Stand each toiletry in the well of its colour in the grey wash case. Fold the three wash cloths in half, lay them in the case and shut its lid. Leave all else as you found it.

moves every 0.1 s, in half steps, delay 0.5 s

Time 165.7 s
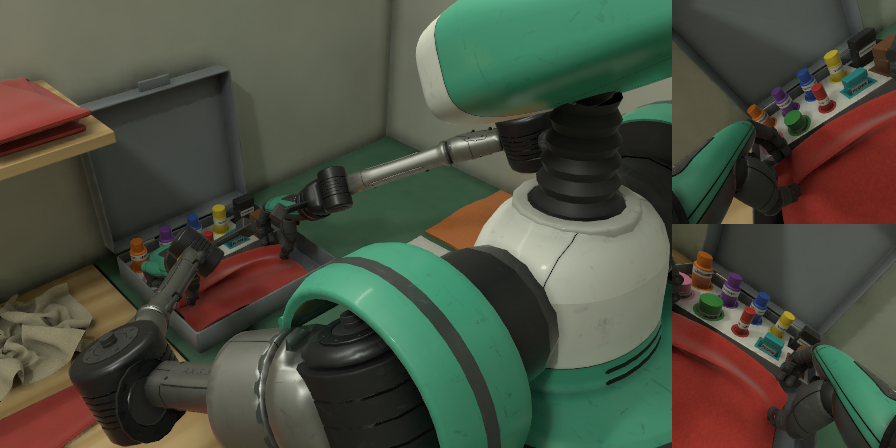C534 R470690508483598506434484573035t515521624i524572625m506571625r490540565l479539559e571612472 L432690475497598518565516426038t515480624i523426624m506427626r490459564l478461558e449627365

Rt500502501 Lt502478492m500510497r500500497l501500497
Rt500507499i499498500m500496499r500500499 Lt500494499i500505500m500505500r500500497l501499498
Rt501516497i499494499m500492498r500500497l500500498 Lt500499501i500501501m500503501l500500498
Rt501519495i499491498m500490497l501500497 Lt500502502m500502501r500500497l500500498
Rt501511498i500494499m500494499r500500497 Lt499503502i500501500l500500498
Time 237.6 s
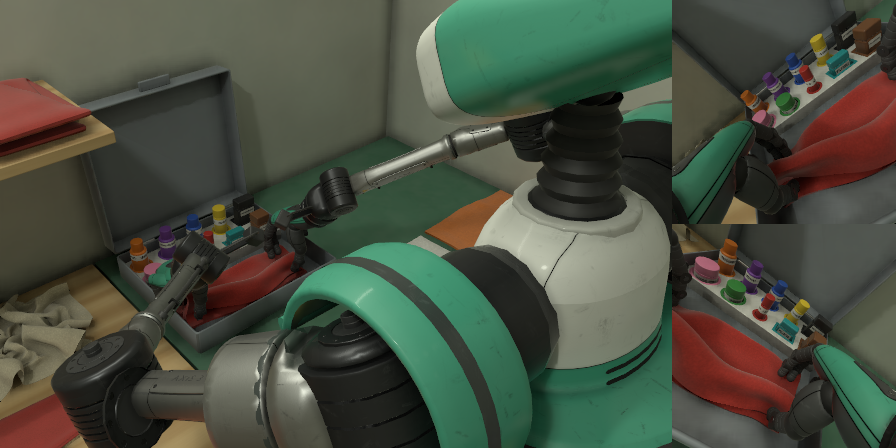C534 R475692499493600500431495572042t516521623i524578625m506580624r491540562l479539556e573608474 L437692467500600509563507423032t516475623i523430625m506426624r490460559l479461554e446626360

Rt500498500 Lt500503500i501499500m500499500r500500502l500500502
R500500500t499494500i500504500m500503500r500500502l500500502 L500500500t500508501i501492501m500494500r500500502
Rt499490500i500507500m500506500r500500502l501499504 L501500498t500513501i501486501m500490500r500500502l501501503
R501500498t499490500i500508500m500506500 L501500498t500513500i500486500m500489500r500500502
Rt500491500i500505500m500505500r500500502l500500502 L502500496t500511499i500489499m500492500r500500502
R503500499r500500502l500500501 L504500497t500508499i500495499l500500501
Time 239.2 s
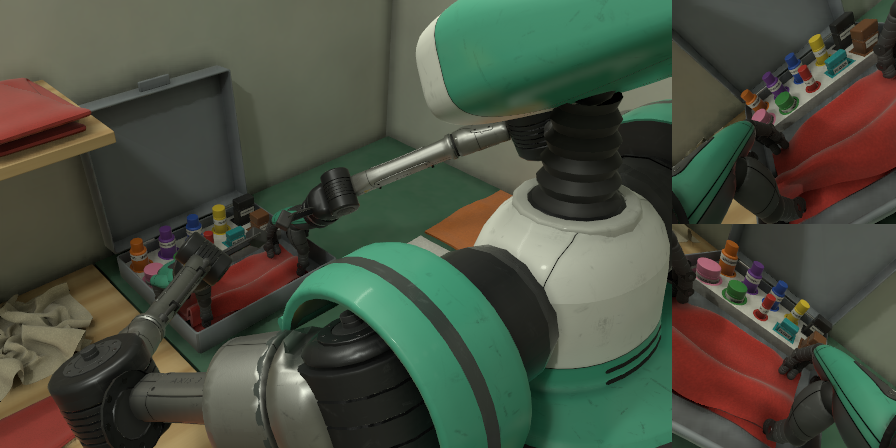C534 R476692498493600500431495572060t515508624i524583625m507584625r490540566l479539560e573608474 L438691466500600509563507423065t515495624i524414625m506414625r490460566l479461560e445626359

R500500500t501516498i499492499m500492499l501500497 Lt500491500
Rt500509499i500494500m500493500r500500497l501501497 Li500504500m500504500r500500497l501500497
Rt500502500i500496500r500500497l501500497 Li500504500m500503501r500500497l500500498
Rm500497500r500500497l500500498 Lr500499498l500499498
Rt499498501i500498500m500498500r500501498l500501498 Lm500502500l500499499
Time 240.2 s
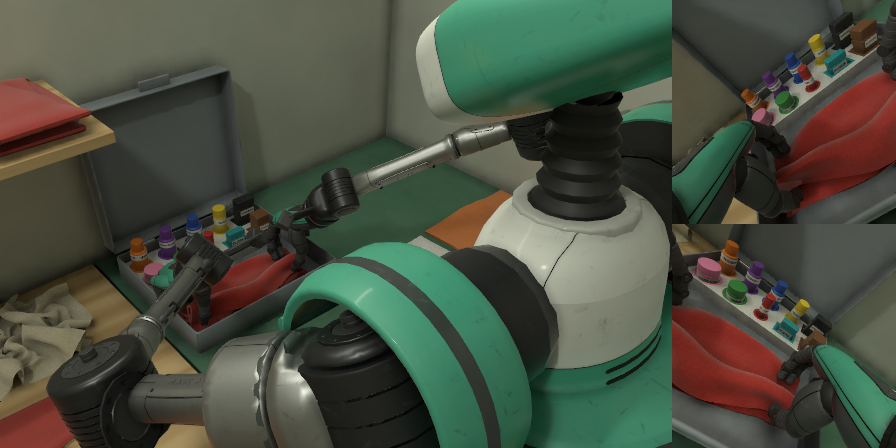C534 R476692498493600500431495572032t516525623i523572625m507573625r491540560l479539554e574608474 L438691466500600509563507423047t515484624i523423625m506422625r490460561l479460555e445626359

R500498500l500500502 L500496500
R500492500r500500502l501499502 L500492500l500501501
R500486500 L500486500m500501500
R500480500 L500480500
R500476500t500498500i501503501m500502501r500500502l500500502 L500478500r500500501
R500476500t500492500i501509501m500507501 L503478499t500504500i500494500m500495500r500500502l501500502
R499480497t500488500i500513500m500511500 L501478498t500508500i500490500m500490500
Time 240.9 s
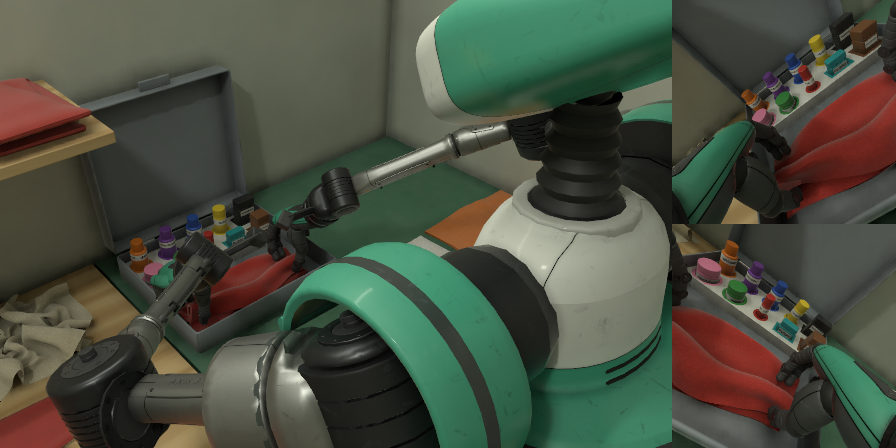C534 R476691498493600500431495572033t515523624i523570625m507572625r490541563l478540557e574608474 L438691466500600509563507423044t515484624i523425625m506424625r490459564l478460557e445626359

R500484500r500499501 L500482500
R500488500i500505500 L499488502
R500492500 L500494500
hold
L500498500
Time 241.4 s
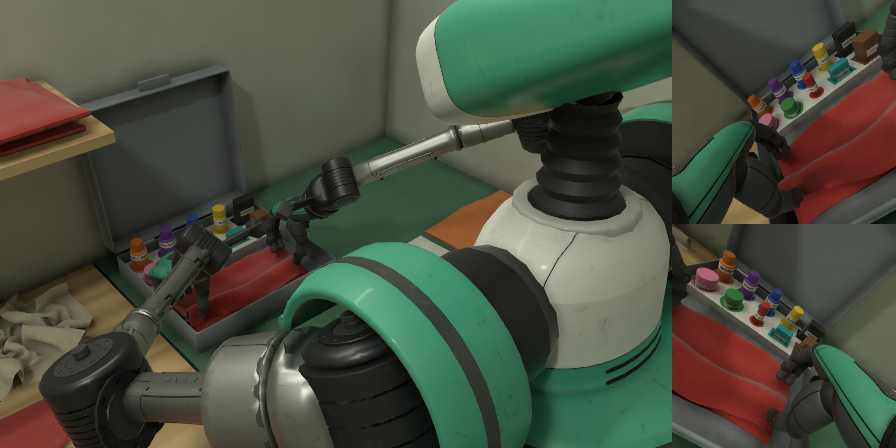C534 R476686498493600500431495572043t515518625i524576626m507576626r490541565l479539559e575605475 L438686466500600509564507423048t515485624i523422625m506422625r490459565l479461559e444625358

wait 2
L503502499t500494500i500505500m500505500
L504504497t500488500i500511500m500511500
L505510494498500499500t500487500i500512500m500512500
L506512492t500498500i500504500m500504500
L509516491498500499500t500492499i500504500m500503499r500500499l500500499
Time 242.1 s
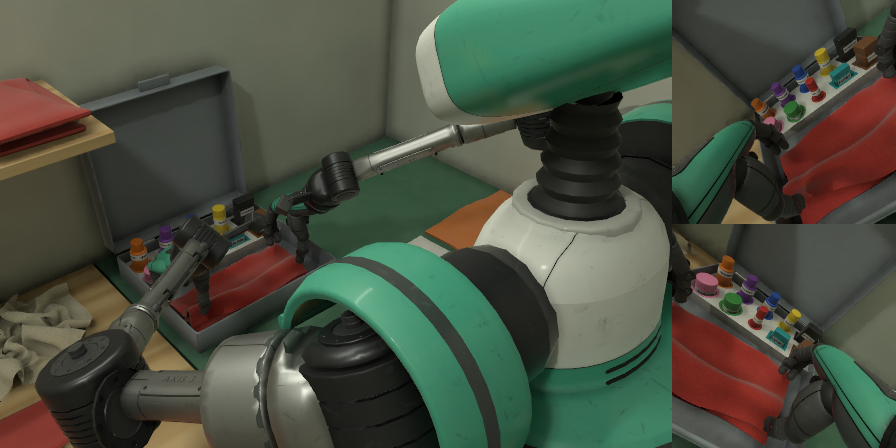C534 R476684498493600500431495572057t515511624i524583626m507583625r490540566l479539560e576604475 L438684466500600509563507423061t515491624i523415625m506415625r490459566l479461560e444624358

L508516493t499500500m500502500r500501500
L504518495t500497500i500504500m500505500
R500498500 L504516497t500494499i500504500m500504500
L503514499t502480495i499510498m500509497r500500497l500499498
L500508500t500498500i500501500m500501500r499500500l500500501
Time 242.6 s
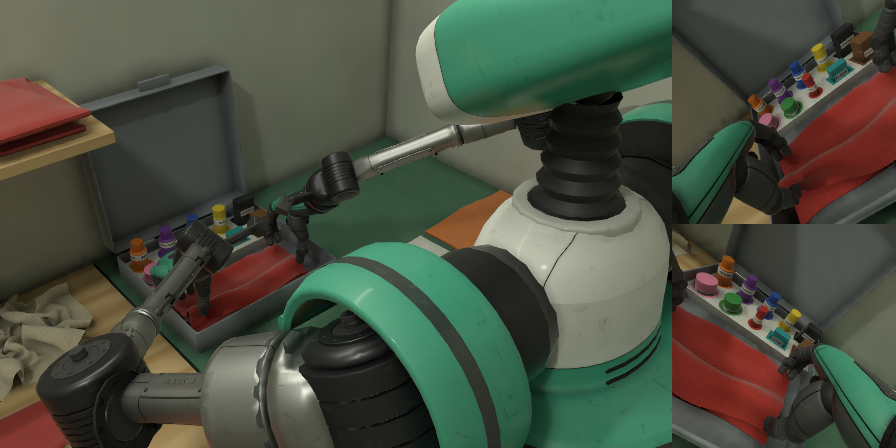C534 R476684498493600500431495572057t515511624i524583626m507583625r490540566l479539560e576604475 L440686465500600508564506423040t515481624i523426625m506425625r490459566l479461560e444625358

L500504500t499506501m500498501l500500501
Li501495501r500500502
Lt500505501
hold
hold
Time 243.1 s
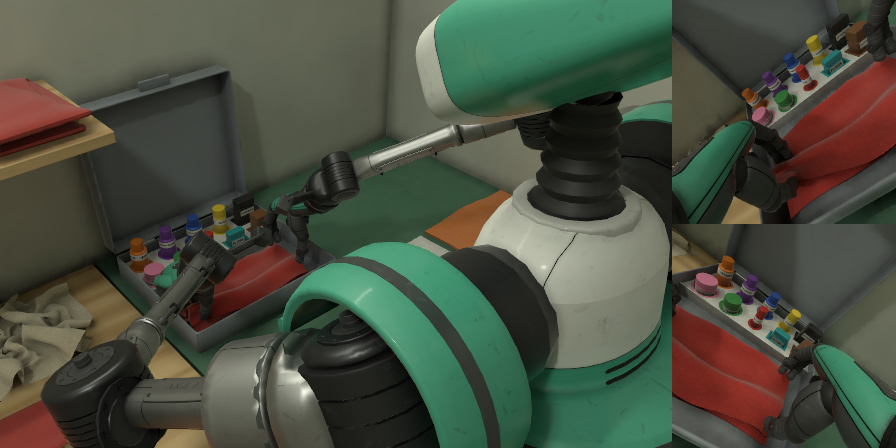C534 R476684498493600500431495572057t515511624i524583626m507583625r490540566l479539560e576604475 L440690464500600508564506423017t516466622i523435624m506434623r490460564l479461558e445626357

Lt500497500i500503500m500502500
Lt500494500i500505500m500505500
Li500505500
Lt500495500i500505500m500505500
Lt500496500i500505500m500505500
Lt500496500i500505500m500505500
Lt500496500i500505500m500505500
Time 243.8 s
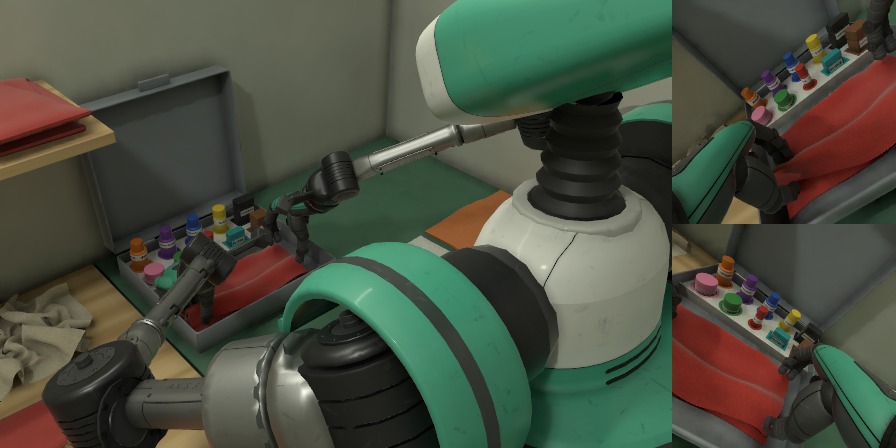C534 R476684498493600500431495572057t515511624i524583626m507583625r490540566l479539560e576604475 L440691464500600508564506423028t515475624i524432625m506431625r490460566l479461559e445627357

Lt500496500i500506500m500505500
Lt500495500i500506500m500505500
Lt500495500i500506500m500506500
Lt500494499i499507499m500506499
Lt500492499i499508499m500507499
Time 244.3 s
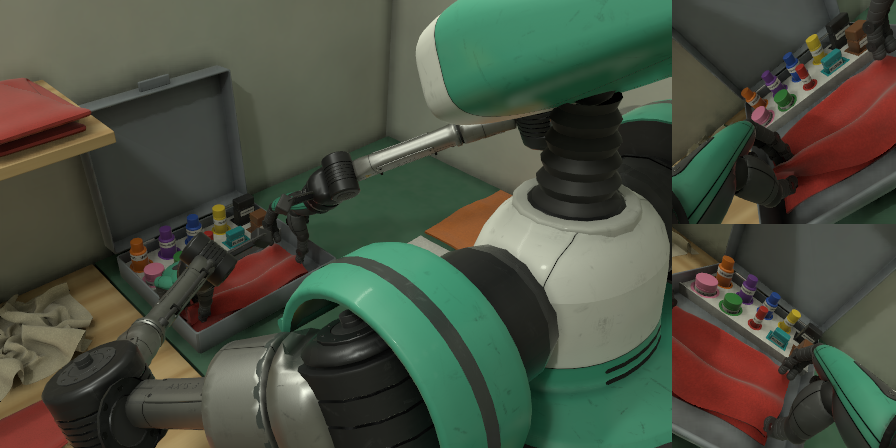C534 R476684498493600500431495572057t515511624i524583626m507583625r490540566l479539560e576604475 L440691464500600508564506423014t515468624i524439626m506439625r490460566l479461559e445627357

Lt500496499i499508498m500507499
Lm500505499
Lt501481494i497509497m499509495r500500499l500500499
Lt502468488i495514495m498514492r500500497l501500497
Lt504460481i494518491m498518489
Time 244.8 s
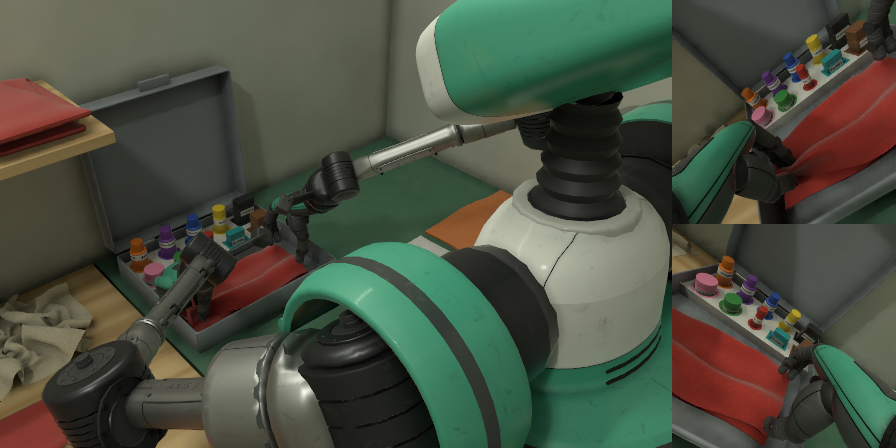C534 R476684498493600500431495572057t515511624i524583626m507583625r490540566l479539560e576604475 L440690464500600508564506423006t515466625i524446626m507444626r490460566l479461559e445627357

Lr500500497l501499497
Li496518491r500500497l501500497
Lr500500497l500500498
Lr500500497l500500498
Lr500500497l500500498
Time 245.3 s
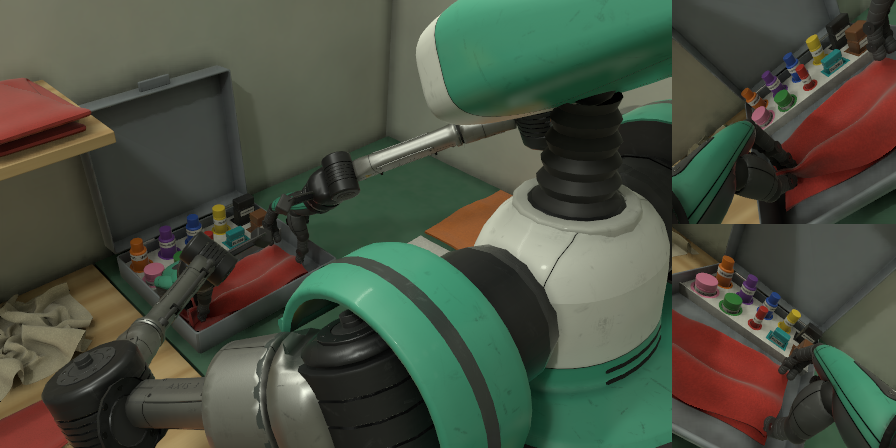C534 R476684498493600500431495572057t515511624i524583626m507583625r490540566l479539560e576604475 L441690464500600508563506423003t515466626i523449626m506447626r490460564l479461558e445627357

Ll500499498
Lr500499498l500499498
L500500500
L500498500r499499499l500499499
L500492500r499499499
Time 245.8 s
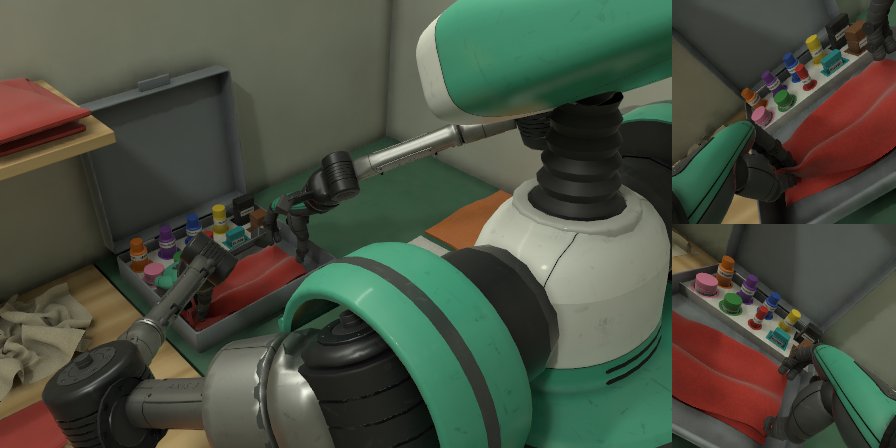C534 R476684498493600500431495572057t515511624i524583626m507583625r490540566l479539560e576604475 L441690464500600508563506423002t515465625i523449626m505447626r491460560l479460554e445627357

L501488498l500499499
L501486498r500499499
L501486498r500498499
L501488498e496488500
L501492498
hold
L500498500
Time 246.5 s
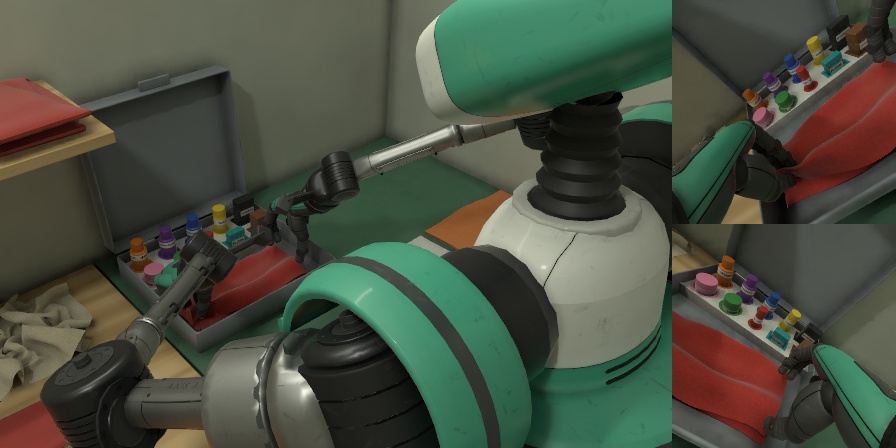C534 R476684498493600500431495572057t515511624i524583626m507583625r490540566l479539560e576604475 L441689464500600508563506423002t515465625i523449626m505447626r490459557l478459551e444626357

L500498500
hold
hold
L500500500t504470486i497513494m500512492r500500501l500500501
L500502500t502490495i500498499m501498497r500500504l501503503
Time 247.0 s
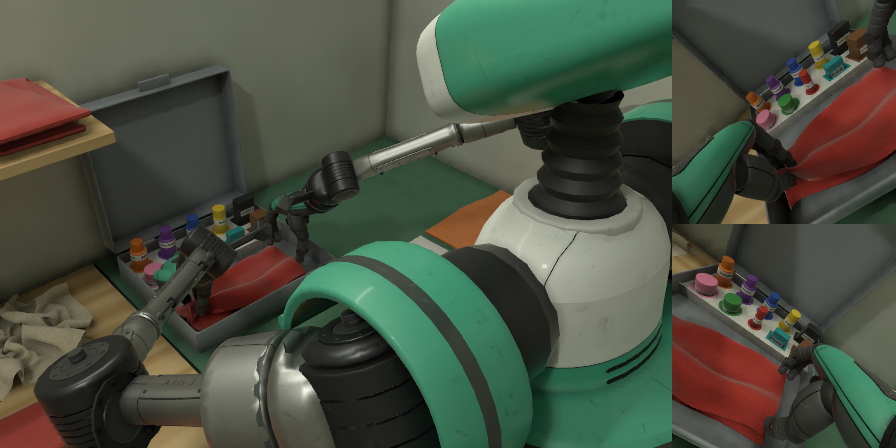C534 R476684498493600500431495572057t515511624i524583626m507583625r490540566l479539560e575604475 L441687463500600508563506423002t515465625i523449626m505447626r490457556l478458551e444624357

L499504502t500508499i500486501m501487499r500502509l501502505
L498504504t500512500i500483500m501485500r500502507l501502507
L499504502t500514500i499484498m500486500
L500504500t500507500i500493499m500494500r500500502
Lt500502500m500499500r500500502l500500502
L500500500t500499500i500501500m500502500l500500501
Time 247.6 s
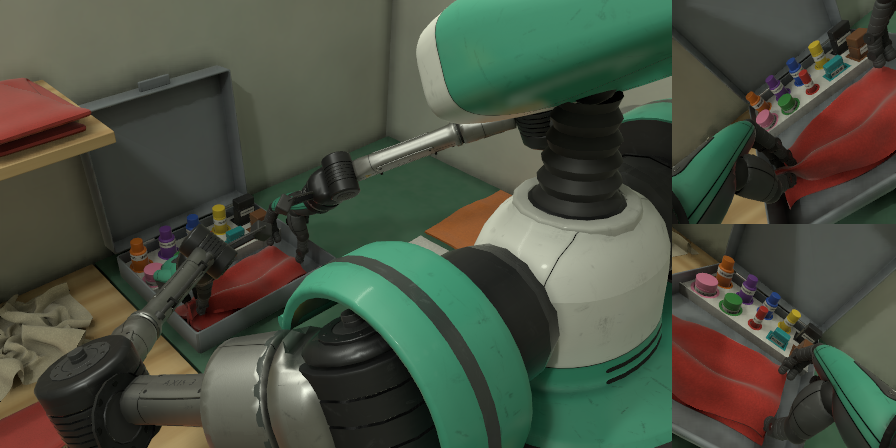C534 R476684498493600500431495572057t515511624i524583626m507583625r490540566l479539560e575604475 L441687463500600508563506423005t515464624i524446626m506443625r490458559l479460553e444624357

Li500501500
Li500501500m500501500
hold
hold
hold
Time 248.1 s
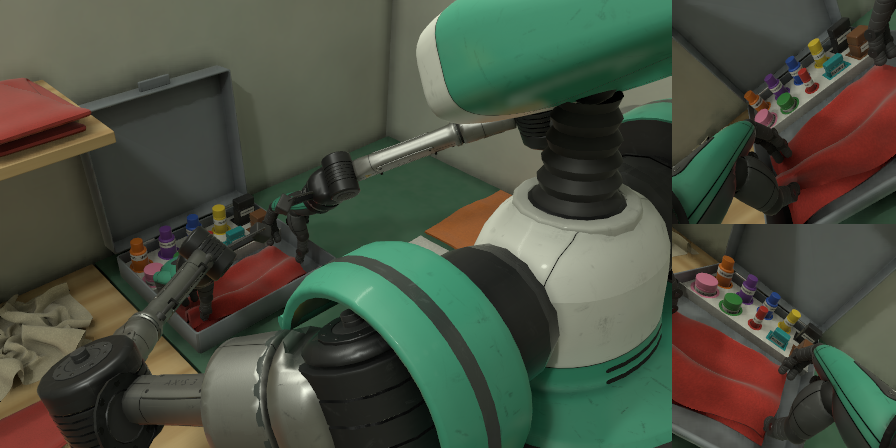C534 R476684498493600500431495572057t515511624i524583626m507583625r490540566l479539560e575604475 L440688464500600508564506423032t515477624i524430625m506430625r490459566l479461560e444625357

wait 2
L501502498t500497500i500504500m500504500
L504506497t500496500
L504508497i500505500m500505500
L505506498t500497500i500505500m500505500
L504504497t500497500i500505500m500505500
Lt500497500i500505500m500505500
Lt500496500i500505500m500505500
Li500505500m500505500
Lt500496500i500505500m500505500
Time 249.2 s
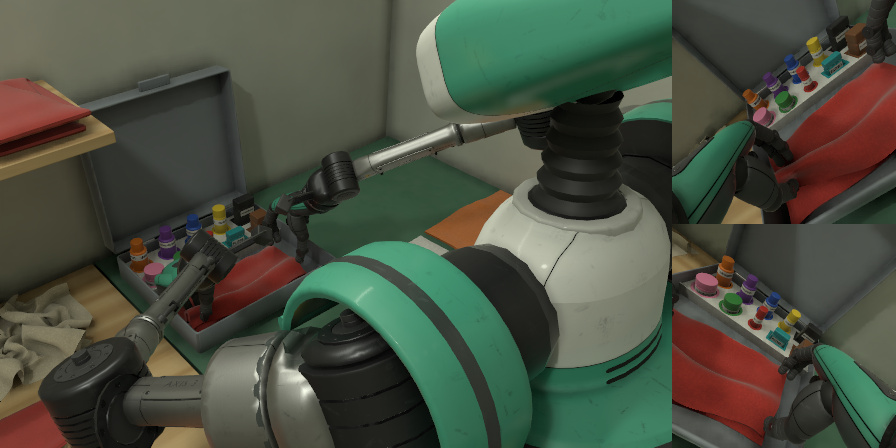C534 R476684498493600500431495572057t515511624i524583626m507583625r490540566l479539560e575604475 L441689464500600508564506423022t515472624i524435625m506436625r490459566l479461560e444625357

Lt500496500i500505500m500505500
Lt500495500i500506500m500505500
Lt500495500i500507500m500506500
Lt500494499i500508498m500507499
Lt500496499i499505498m500503498
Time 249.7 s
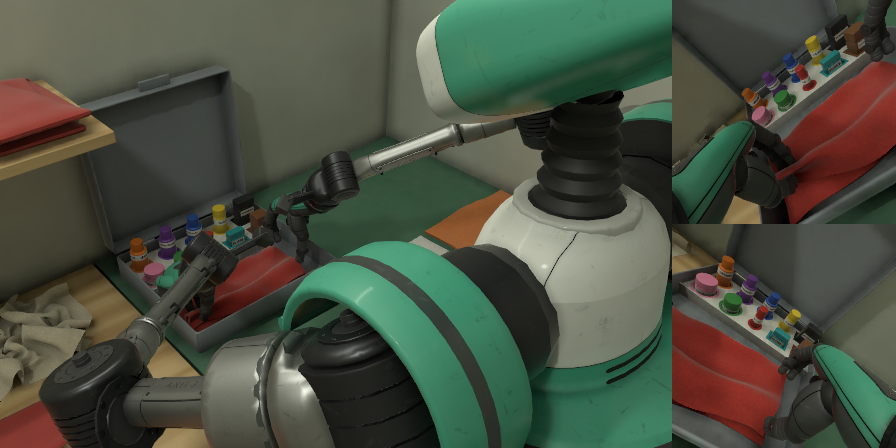C534 R476684498493600500431495572057t515511624i524583626m507583625r490540566l479539560e575604475 L441690463500600508564506423010t515468624i524443626m506443625r490459566l479461560e444626357

Lt501483495i497509497m499509495r500500498l500500499
Lt503469488i495513494m498515491r500500497l501500497
Lt504461482i494518492m498519489
Lr500500497l501499497
Lr500500497l501500497
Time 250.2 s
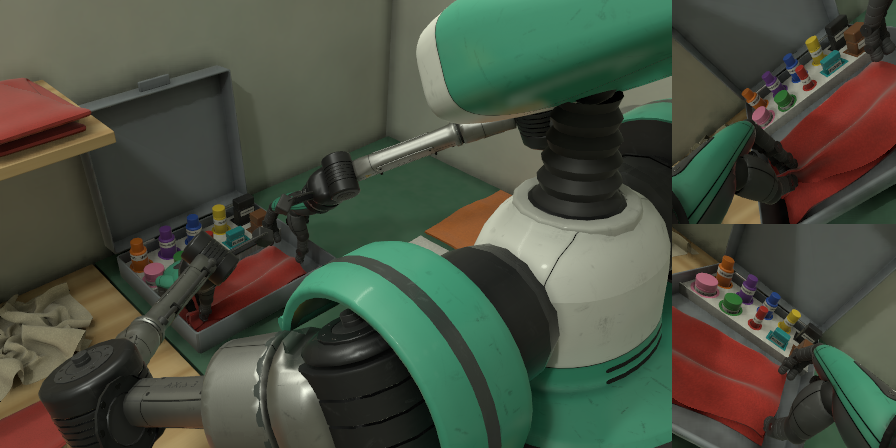C534 R476684498493600500431495572057t515511624i524583626m507583625r490540566l479539560e575604475 L441690463500600508564506423004t515468625i525450626m507448627r490459566l479461560e444626357

hold
Lr500500497l500500498
L501498498l500500498
L503494499r500499497
L504490495r500499497l500499498
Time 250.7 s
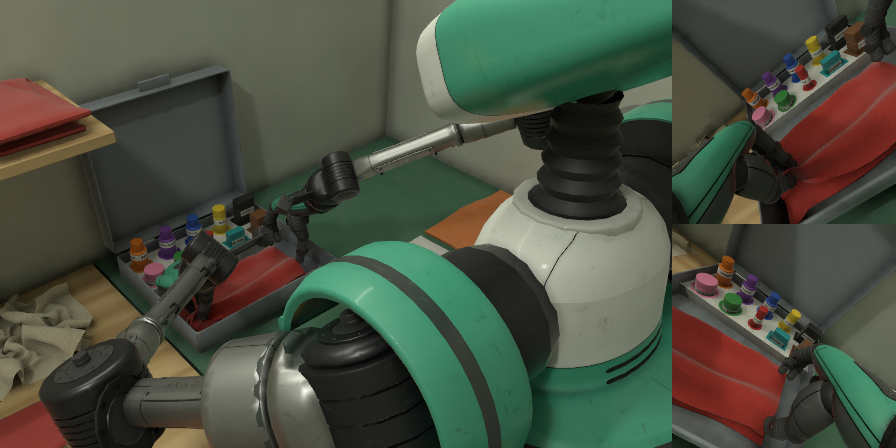C534 R476684498493600500431495572057t515511624i524583626m507583625r490540566l479539560e575604475 L441690463500600508564506423000t515465625i524449626m505450626r490459562l479461556e444626357

L506488492499500497500
L507488490495500496500r499499498
L509490491492500494500l500499499
L508494493489500490500r499499499
L508498493485500489500r500499499l500499500
